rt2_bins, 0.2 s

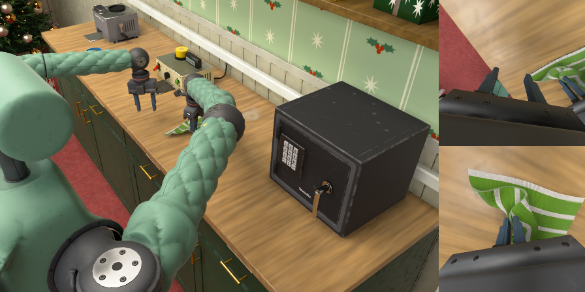R 867 394 31, 1 11 -99, 94 35 5, 7. L 775 569 97, -4 -12 -99, 61 -79 7, 55. Camera -107 -620 983, 60 53 -60, 66 -75 -1

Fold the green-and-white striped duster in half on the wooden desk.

0 126 126 134 129 126 131 236 128 128 128 128 128 128 129
